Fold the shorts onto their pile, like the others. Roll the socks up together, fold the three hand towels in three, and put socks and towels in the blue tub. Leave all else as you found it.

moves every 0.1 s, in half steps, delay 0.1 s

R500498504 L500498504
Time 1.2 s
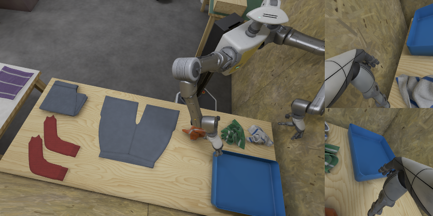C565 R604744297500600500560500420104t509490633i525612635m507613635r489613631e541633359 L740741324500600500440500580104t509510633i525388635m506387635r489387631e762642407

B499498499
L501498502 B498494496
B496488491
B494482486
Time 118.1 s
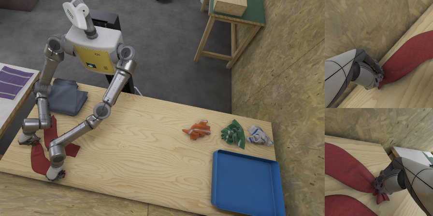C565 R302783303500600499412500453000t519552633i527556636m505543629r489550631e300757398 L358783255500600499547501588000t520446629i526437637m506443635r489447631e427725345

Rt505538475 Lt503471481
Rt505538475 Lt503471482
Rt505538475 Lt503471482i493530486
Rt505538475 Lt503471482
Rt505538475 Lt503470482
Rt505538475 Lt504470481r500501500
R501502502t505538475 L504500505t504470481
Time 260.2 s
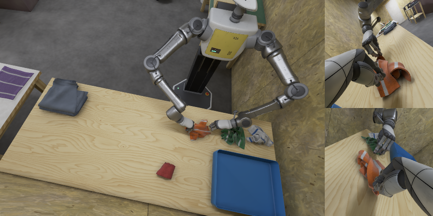C565 R572769336514599495594485469000t518549633i525555636m507560635r488551632e501696417 L619768336466594497593535509000t519447632i527443637m505460629r489449631e727686372

R497452512498504492500t505538476 L504450498t499508502i498502499
R498464510t505538476 L504464498
R499482507501502497500t505538476 L503482501t502492496i498509497m500496502
Rt505538476 Lt502490495i498511496m500498501
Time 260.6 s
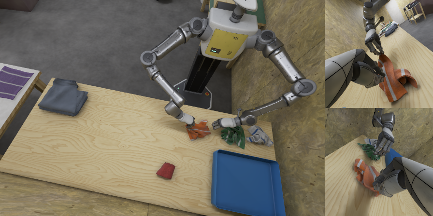C565 R571759339519598494592480467000t518549633i525555636m507560635r488551632e496692422 L620758335466594497594534509000t518451633i526442637m506451632r489445631e728677372

Rt505538476 Lt501497498i498507498m500496502
Rt505538476 Lt500502500i498504499m500495503
Rt505538476 Lt500502500i498503499
Rt505538476 Li499503499
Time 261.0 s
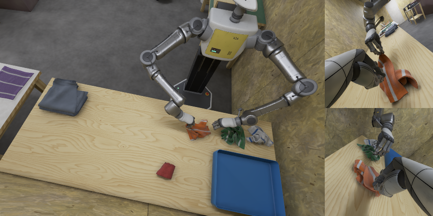C565 R571758339519598494592480466000t518549633i525555636m507560635r488551632e496692422 L620757335466594497594534509000t518451632i526442637m506451632r489445631e728676372

R501496502t505538476 Lt500502500m500495503
R503482501499500498500t505538476 L505498502499498503500t498510502i501494501m501486504r500492502
R503464501497500495500t505538476 L512494501t496526502i502480502m501471505r500482502
R504444500497502493500t505538476e491476504 L521492501500496504500t494535501i501469500m500469502r500473500
R504430500494502492500t505538476 L523488502498494505500t495528499i499477499m500480499
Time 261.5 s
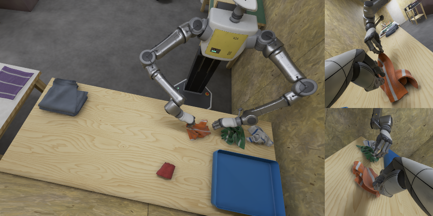C565 R571755338521598493592478466000t518549633i525555636m507560635r488551632e495691422 L621757335465594496593535510008t517461634i527436638m506437636r489437633e730677372

R506422499494502492500t505537476 L523488502498494505500i498485498m500486498
R507422501496502491500t505537476 L523488502498494505500t499505500r500491500
R504422500498502490500t505537476 L520488504501494506500i499497499r500494500
R504422498498502490500t505537477 L520488504501494506500i499500499
